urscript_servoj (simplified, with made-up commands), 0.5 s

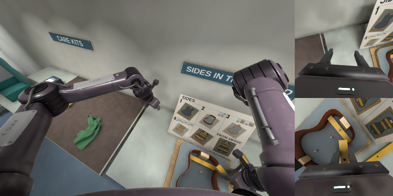R joints 98 14 128 136 71 -24 -84, 201 -375 949, 23 11 -97, 45 -89 0, 25. L joints 83 19 -89 89 -64 -16 -72, 547 -56 1052, 30 -32 -90, -73 -68 0, 70. Torso joints 851. Base. Camera 136 -5 1562, 68 -2 -73, -3 -100 0
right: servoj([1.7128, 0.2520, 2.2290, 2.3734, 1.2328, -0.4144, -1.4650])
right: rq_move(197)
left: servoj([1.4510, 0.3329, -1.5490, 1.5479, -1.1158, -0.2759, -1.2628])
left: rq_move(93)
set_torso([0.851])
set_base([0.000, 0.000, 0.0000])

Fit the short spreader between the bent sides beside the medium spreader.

right: servoj([1.7120, -0.0053, 2.3280, 2.4113, 1.1951, -0.4376, -1.5951])
right: rq_move(254)
left: servoj([1.4494, 0.3324, -1.5501, 1.5476, -1.1140, -0.2773, -1.2634])
set_torso([0.852])
set_base([0.000, 0.000, -0.0003])
